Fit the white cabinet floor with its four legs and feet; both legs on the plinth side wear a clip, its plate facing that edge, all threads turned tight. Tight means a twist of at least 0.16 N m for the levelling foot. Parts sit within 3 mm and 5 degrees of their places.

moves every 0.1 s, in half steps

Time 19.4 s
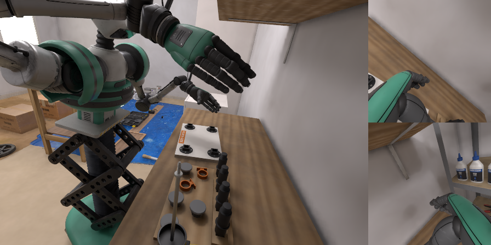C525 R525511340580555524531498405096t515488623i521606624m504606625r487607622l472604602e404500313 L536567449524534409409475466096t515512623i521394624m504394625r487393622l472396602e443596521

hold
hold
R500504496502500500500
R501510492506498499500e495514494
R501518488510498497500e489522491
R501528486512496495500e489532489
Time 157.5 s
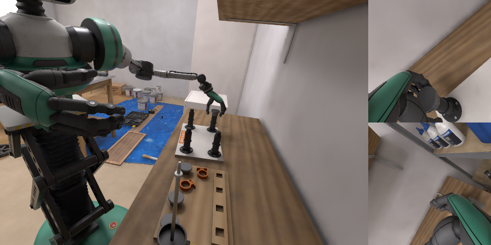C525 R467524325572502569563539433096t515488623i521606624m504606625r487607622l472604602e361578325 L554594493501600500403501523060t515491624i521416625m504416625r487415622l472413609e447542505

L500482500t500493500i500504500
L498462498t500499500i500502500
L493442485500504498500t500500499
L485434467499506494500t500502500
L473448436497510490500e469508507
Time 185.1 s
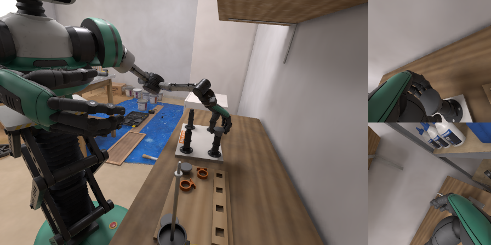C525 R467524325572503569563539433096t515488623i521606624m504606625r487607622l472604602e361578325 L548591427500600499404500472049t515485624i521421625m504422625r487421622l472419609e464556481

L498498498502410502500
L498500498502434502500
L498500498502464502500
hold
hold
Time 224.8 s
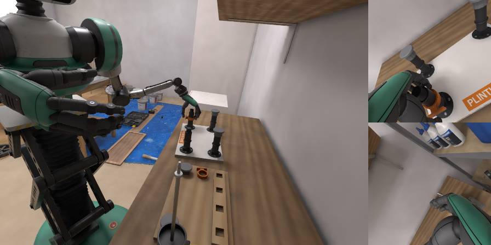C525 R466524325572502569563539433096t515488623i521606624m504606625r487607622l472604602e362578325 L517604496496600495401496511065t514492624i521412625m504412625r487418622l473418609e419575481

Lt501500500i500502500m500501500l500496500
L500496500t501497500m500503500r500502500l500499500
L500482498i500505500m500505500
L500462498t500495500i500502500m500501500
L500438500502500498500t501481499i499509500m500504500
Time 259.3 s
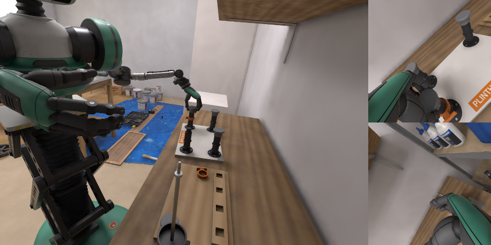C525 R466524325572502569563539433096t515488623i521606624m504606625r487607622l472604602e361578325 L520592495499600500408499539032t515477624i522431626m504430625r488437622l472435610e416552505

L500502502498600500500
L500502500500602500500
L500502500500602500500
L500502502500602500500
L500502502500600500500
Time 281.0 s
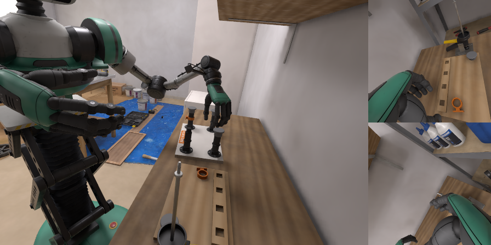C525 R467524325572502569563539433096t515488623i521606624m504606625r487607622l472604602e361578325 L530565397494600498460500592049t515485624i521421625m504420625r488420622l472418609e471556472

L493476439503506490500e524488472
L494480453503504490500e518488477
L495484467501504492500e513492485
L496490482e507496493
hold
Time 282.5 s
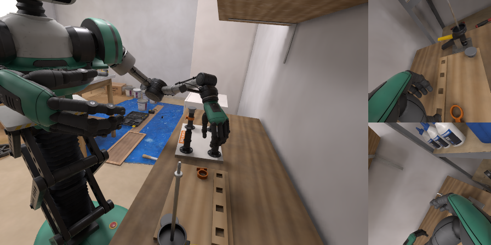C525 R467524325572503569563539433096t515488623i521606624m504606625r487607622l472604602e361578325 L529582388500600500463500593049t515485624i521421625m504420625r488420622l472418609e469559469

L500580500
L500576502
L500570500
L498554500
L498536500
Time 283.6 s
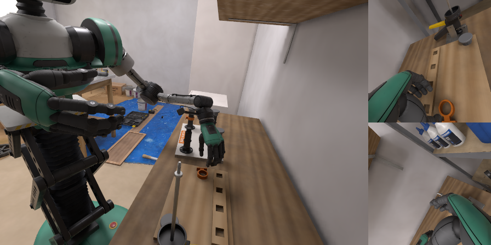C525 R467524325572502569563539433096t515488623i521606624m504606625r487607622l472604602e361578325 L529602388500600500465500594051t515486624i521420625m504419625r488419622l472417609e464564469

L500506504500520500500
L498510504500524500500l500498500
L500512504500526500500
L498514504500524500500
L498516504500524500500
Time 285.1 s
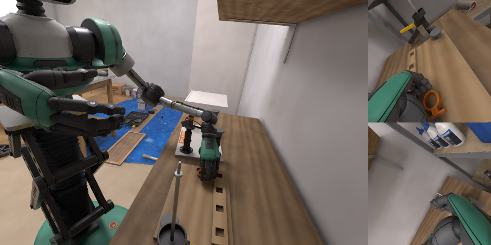C525 R467524325572502569563539433096t515488623i521606624m504606625r487607622l472604602e361578325 L528619390500600500500500600064t515493624i521414625m504414625r488413622l473412609e466565464

hold
Lt500493500i500506500m500505500r500504500l500503500
Ll500503500
L500500500i500505500m500505500r500505500l500501499
Lt500496500i500505500m500505500r500505500
Lt500496500i500505500m500505500r500505500l499497498
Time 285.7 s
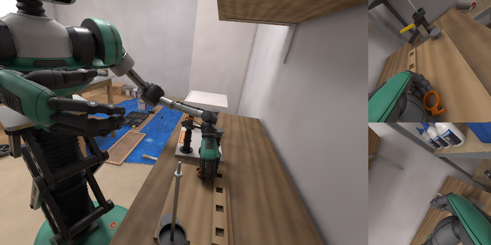C525 R467524325572502569563539433096t515488623i521606624m504606625r487607622l472604602e361578325 L528619390500600500500500600051t515486624i521420625m504420625r488419622l474417611e466565464

Lt500501500i500500501m500505500r500505500l499496498
Lt500493500i500503500m500501500r500505500l499492498
Lt502474496i500512498m500505499l499493498
Lt503459488i499521495m500509497l499496499
Lt504456484i499524494m500513496
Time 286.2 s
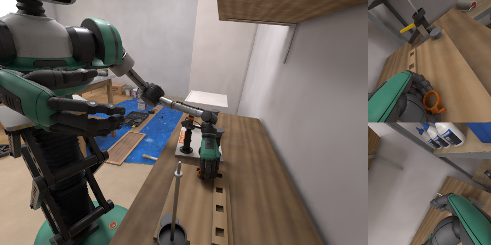C525 R467524325572502569563539433096t515488623i521606624m504606625r487607622l472604602e361578325 L528619390500600500500500600047t515482624i521421626m504421625r488425622l473411609e466565464

L500490500t504457484i499527493m501516496r500502500l500502500
L500474500t504459485i499528493m501517496r500503500l500501500
L500450504500496500500l500501500
L495430514500488500500l500501500
L490422527500474500500
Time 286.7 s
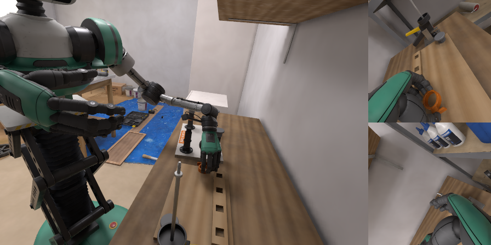C525 R467524325572502569563539433096t515488623i521606624m504606625r487607622l472604602e361578325 L528609391500600500496500600046t516481624i521421625m503421625r488428622l473413610e466563468

L483430541500460500500
L478440550500450500500
L476446552500448500500l500501500e457494563
L478450552500448502500
L478456550500448502500
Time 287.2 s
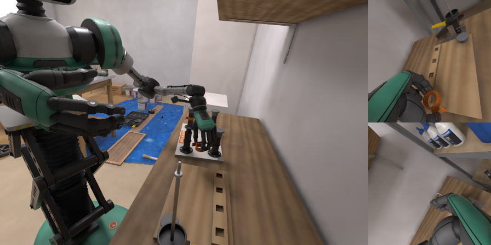C525 R466524325572502569563539433096t515488623i521606624m504606625r487607622l472604602e361578325 L523593403501600500454500589046t516481624i521421625m503421625r488429622l473415610e456561484

L478460550500446500500
L478464552500446500500
L477466554500446502500
L477468554500448502500
L480470552502448502500
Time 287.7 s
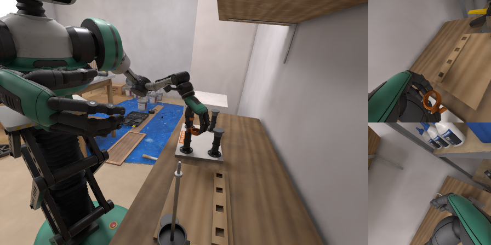C525 R466524325572502569563539433096t515488623i521606624m504606625r487607622l472604602e361578325 L517583417501600499418501557046t516481624i521421625m503421625r488429622l473415610e444562491

L480472552502446502500
L480476550502448502500t503459484l500501500
L480480545500454502500
L485484537500464502500
L490488527502472502500
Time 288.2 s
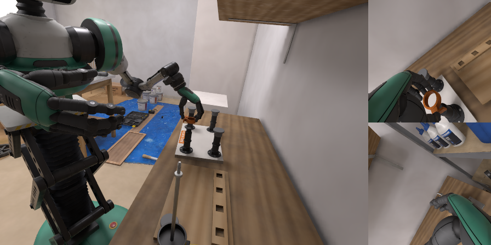C525 R466524325572502569563539433096t515488623i521606624m504606625r487607622l472604602e361578325 L512577429501600499402501518046t515481624i521420625m503420625r488429622l473416610e436565491

L495494518502484500500
L498498506502494500500
hold
hold
hold
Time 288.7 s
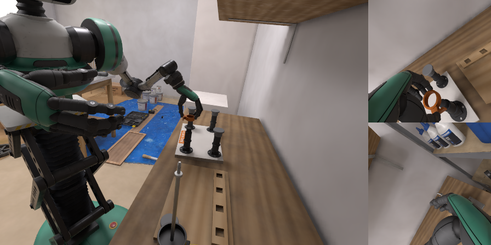C525 R467524325572502569563539433096t515488623i521606624m504606625r487607622l472604602e361578325 L511576431501600500401501510046t515481624i521420625m503420625r488429622l473416610e436565491

L500514498
L500528498502500502500
L498540498
L498544496502502502500
L500540498
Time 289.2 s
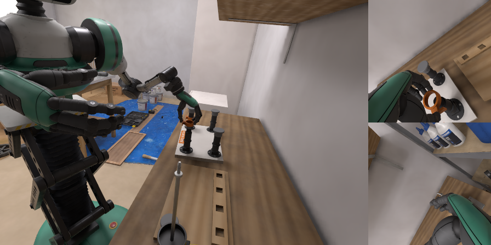C525 R467524325572502569563539433096t515488623i521606624m504606625r487607622l472604602e361578325 L511583431499600501401499511046t515481624i521420625m503420625r488429622l473416610e433566491

L500532500
L500526500
L500522500
L500512500
hold
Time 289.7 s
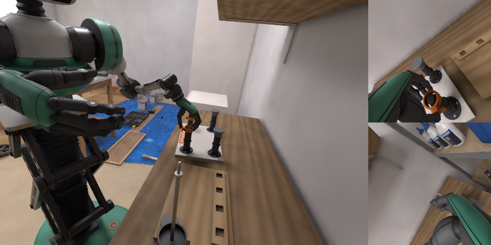C525 R467524325572502569563539433096t515488623i521606624m504606625r487607622l472604602e361578325 L511590431499600502401499511046t515481624i521420625m503420625r488429622l473416610e430567491

hold
L498504500500500498500
L498510498500500496500
L498514498
L500516500
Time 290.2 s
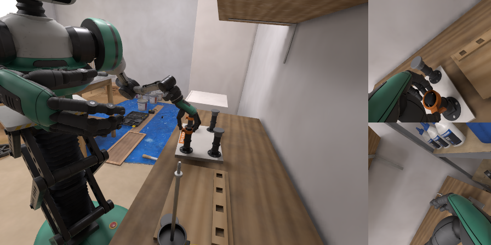C525 R466524325572502569563539433096t515488623i521606624m504606625r487607622l472604602e361578325 L511592430501600502401501511046t515481624i521420625m503420625r488429622l473416610e429567491

L500522500
L500524500
L500522502
hold
hold
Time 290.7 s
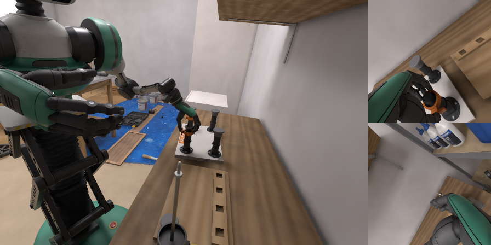C525 R466524325572502569563539433096t515488623i521606624m504606625r487607622l472604602e361578325 L511594430502600502401502511046t515481624i521421625m503421625r488429622l473416610e428567491

hold
L498524502500500504500
L498536502498500506500
L498544504495500508500
L498544504495500508500
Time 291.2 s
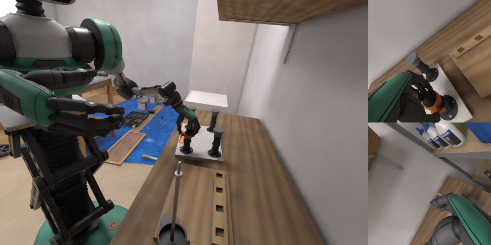C525 R466524325572502569563539433096t515488623i521606624m504606625r487607622l472604602e361578325 L511598431500600499401500511046t515481624i521421625m503421625r488429622l473416610e426568491

L498540504
L496536504498500506500
L498532504
L498528502
L498522502
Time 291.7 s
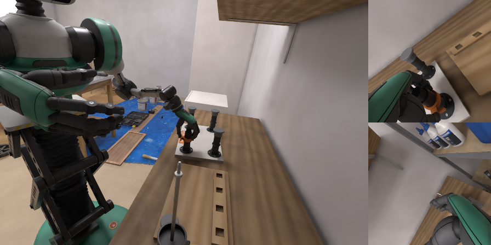C525 R466524325572502569563539433096t515488623i521606624m504606625r487607622l472604602e361578325 L511603431499600498401499512046t515481624i521421625m503421625r488429622l473416610e424568490

hold
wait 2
L498516502t501478495i499514498m501509498
L498512502t500499500i500500501m500500501
L498510502t500501500i500499500m500499500r500499500l500499500
L498506502t500501500i500499500m500499500r500498500l500498500
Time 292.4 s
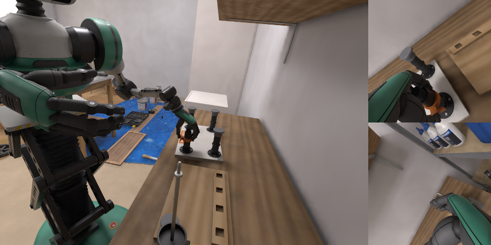C525 R467524325572502569563539433096t515488623i521606624m504606625r487607622l472604602e361578325 L510604431498600498401498512050t514484624i521419626m503419625r488428622l473415610e424568490

L500498502t500501500i500499500m500499500r500497500l501499500
L500494500t500502500i500498500m500498500r500496500l500498500
L500494500t500510500i500493500m500492500r500489500l500496499
Lt500508500m501494500r500489500
Lt501505500i500498500m501498500l500499500
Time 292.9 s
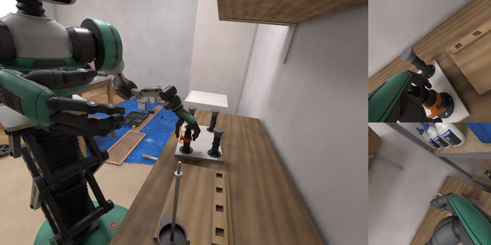C525 R466524325572502569563539433096t515488623i521606624m504606625r487607622l472604602e362578325 L510603431497600498401497512065t514492624i521412626m504412625r488416622l473411609e425568491

Lt501500500i500502500m501503500
L500496500t500497500i500502500r500502500l500504500
L500482500i500504500m500504500l500504500
L504462498t500498500i500499500m500501500
L510436499500500498500t501488500i500505500m500503500
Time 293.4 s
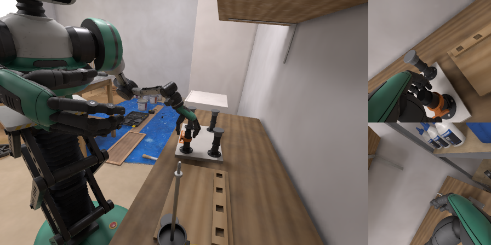C525 R466524325572502569563539433096t515488623i521606624m504606625r487607622l472604602e362578325 L511597431497600498401498511059t515489624i521415626m504416625r488417622l473415609e426568491

L513420493500500496500t500499500i500502500m500501500e542490503
L517418469501500492500t500493500i500504500m500503500
L521430442501502488500t500505500i500500499m500501500
L519450417501502484500t500504500m499500500
L516466401501502482500i500499500m500499500
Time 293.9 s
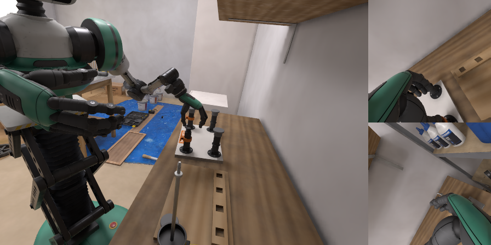C525 R467524325572503569563539433096t515488623i521606624m504606625r487607622l472604602e362578325 L516580417508600499401508512054t515487624i521418625m504418625r488417622l473415609e442567487

L513474395500504480500
L513476393500504480500
L511478393502504480500
L511482393502504480500
L507490392501504484500
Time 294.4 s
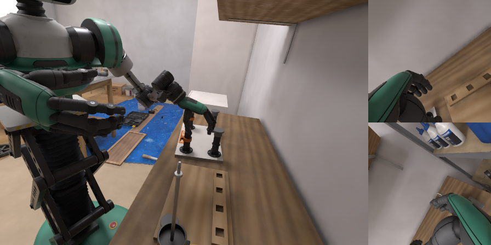C525 R467524325572503569563539433096t515488623i521606624m504606625r487607622l472604602e362578325 L520574389525597500404525516056t515488624i521417625m504418625r488417622l473415609e458569469

L501500392501504490500
L493512393500504496500
L485524394500504500500
L476534400500504506500
L470540403499506510500
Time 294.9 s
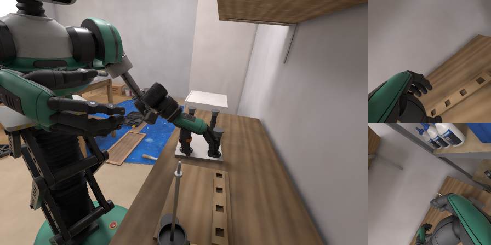C525 R467524325572503569563539433096t515488623i521606624m504606625r487607622l472604602e362578325 L517580361525597501405525519056t515488624i521417625m504418625r488417622l473415609e462572444

L465544409499506514500
L461550412501504516500
L459556418501504518500e487494439
L456558422499504518500e504484452
L457554432499504518500e517478463
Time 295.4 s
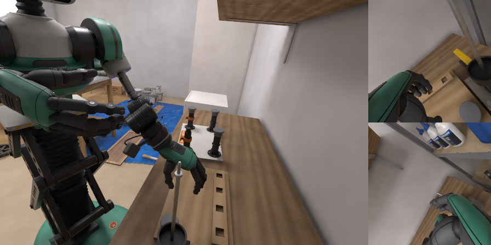C525 R466524325572502569563539433096t515488623i521606624m504606625r487607622l472604602e361578325 L505594338510599501403510523056t515488624i521417625m504418625r488417622l473415609e459571427

L462550445499504518500e509484467
L471538459499502516500e496492472
L478526472499502512500
L487512487
hold
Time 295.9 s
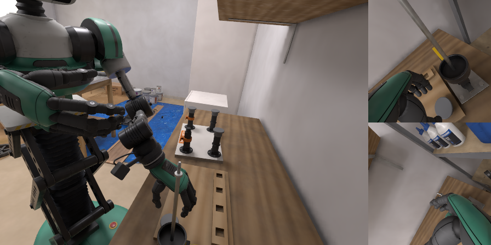C525 R466524325572502569563539433096t515488623i521606624m504606625r487607622l472604602e361578325 L499602330500600500403500525056t515488624i521417625m504418625r488417622l473415609e459568420

hold
hold
L500500500
L500502500
L500514500
L500528502
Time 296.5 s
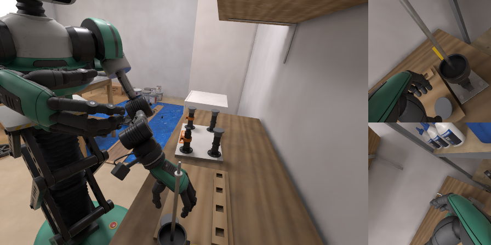C525 R466524325572502569563539433096t515488623i521606624m504606625r487607622l472604602e361578325 L499603330500600500403500525056t515488624i521417625m504418625r488417622l473415609e459569420

L500544502
L500554502
L498552500
L498546500
L500536500
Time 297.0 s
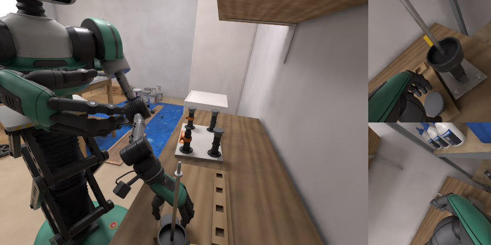C525 R467524325572502569563539433096t515488623i521606624m504606625r487607622l472604602e361578325 L499615331500600500403500525056t515488624i521417625m504418625r488417622l473415609e456571421

L500528502
L500514500
hold
L500500500
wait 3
Lt500495500i500505500m500505500r500505499l500505500
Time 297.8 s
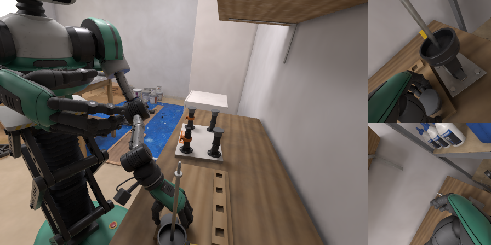C525 R467524325572502569563539433096t515488623i521606624m504606625r487607622l472604602e361578325 L499619331500600500403500525056t515488624i521417625m504418625r488417622l473415609e455571421

hold
Lt500495500i500505500m500505500r500505500l500505500
Lt500496500i500505500m500505500r500505500l500505500
Lt500496500i500505500m500505500r500505500l500505500
Lt500496500i500505500m500505500r500505500l500505500
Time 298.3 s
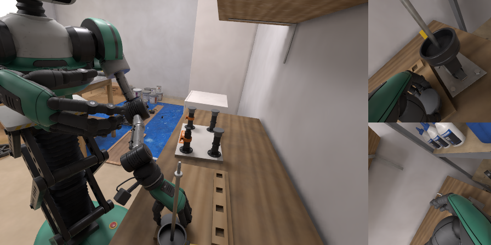C525 R467524325572502569563539433096t515488623i521606624m504606625r487607622l472604602e361578325 L499619331500600500403500525041t515482624i521426625m504426625r488425621l473424609e456571421

Lt500496500i500505500m500505500r500505500l500505500
Lt499500500i500502500m500505500r500505500l500505500
Lt500501500i500500499m500505500r500505500l500505500
Lt500497499i500502499m500501499r500505500l500505500
Lt501488498i500506499m500501499
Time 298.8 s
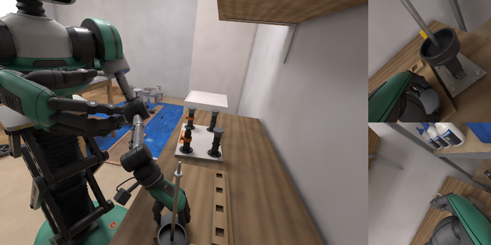C525 R467524325572502569563539433096t515488623i521606624m504606625r487607622l472604602e361578325 L499619331500600500403500525037t515482624i521429625m504431626r488433621l473431609e456571421

Lt501483497i500508499m500502499
L500488500m500504499
L500470500i499510498m500505498
L502444504m500506498
L501420508500500498500e520490506
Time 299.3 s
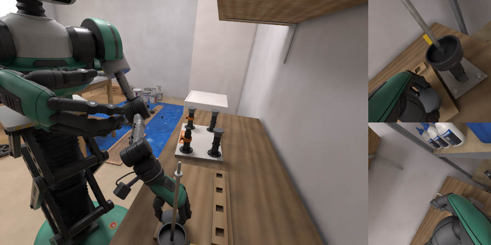C525 R467524325572502569563539433096t515488623i521606624m504606625r487607622l472604602e361578325 L499613331500600500403500525032t515477624i521429625m504430625r488435621l473433609e456571421

L506406523499496494500t501486497e523490516
L513402539497492490500t501485497i500511498e522494528
L517410560495488486500
L522422578494486481500
L525434588492484477500
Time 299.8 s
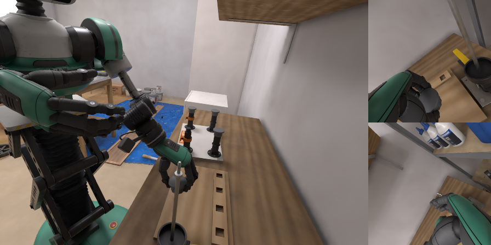C525 R467524325572502569563539433096t515488623i521606624m504606625r487607622l472604602e361578325 L503590343511599496402512517032t515477624i522429625m504431625r488435621l473433609e462570430

L528442595492482477500
L526450600492482481500
L523458604491482487500e507496585
L519468608495482494500e503492587
L517476610496482500500e497490584
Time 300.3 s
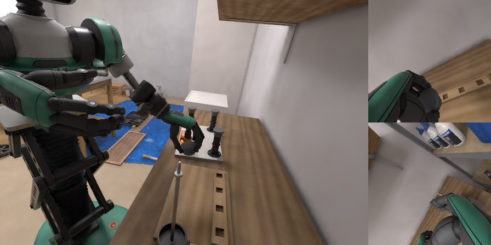C525 R467524325572502569563539433096t515488623i521606624m504606625r487607622l472604602e361578325 L510577369526596491404527500032t515477624i522429625m504431625r488435621l473433609e463570452

L515482612498480504500
L513488613499480508500
L512490615501482512500
L514496616501482516500
L513500613502482518500
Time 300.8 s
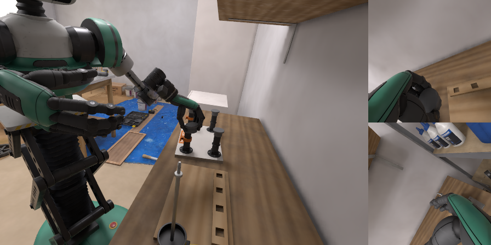C525 R467524325572502569563539433096t515488623i521606624m504606625r487607622l472604602e361578325 L513574399520598494403518484032t515477624i522429625m504431625r488435621l473433609e458567473

L511502613504482520500e473478564
L507504609504482520500e469480558
L502504600504484518500
L497506584505488516500
L495504560505490512500
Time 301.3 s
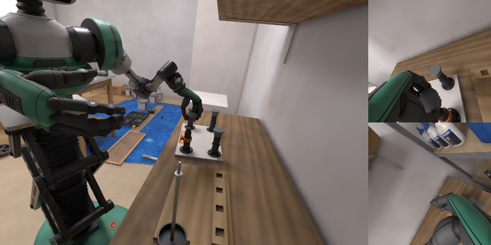C525 R467524325572502569563539433096t515488623i521606624m504606625r487607622l472604602e361578325 L514575426503600498404502470032t515477624i522429625m504431625r488435621l473433609e449563487

L497502534
L499500514504498502500
hold
hold
L500500500
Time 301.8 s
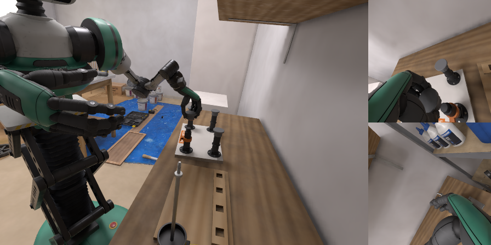C525 R467524325572502569563539433096t515488623i521606624m504606625r487607622l472604602e361578325 L513575431500600500405500468032t515477624i522429625m504431625r488435621l473433609e448563488

L500510500
L498528500
L498542500
L498546500
L498542500t502486497i499511497
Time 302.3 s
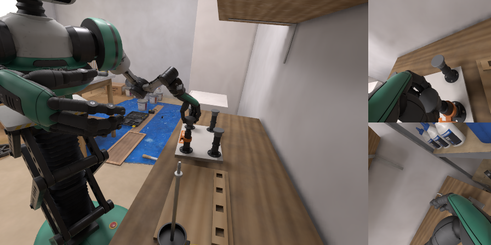C525 R467524325572502569563539433096t515488623i521606624m504606625r487607622l472604602e361578325 L513583431500600500405500468032t515477624i522429625m504431625r488435621l473433609e444564489

L498532500
L500524500
L500522500
L498518500
hold
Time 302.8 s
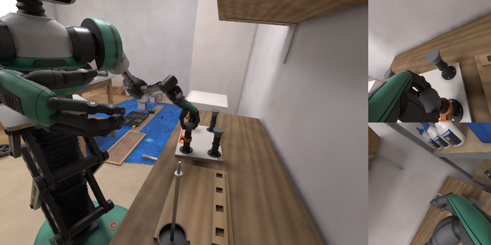C525 R467524325572502569563539433096t515488623i521606624m504606625r487607622l472604602e361578325 L513590431500600500405500468032t516477624i521429625m504431625r488435621l473433609e440565490

hold
hold
L500502500500508502500e499492510
L500502500500518502500e495486518
L500504500498534502500
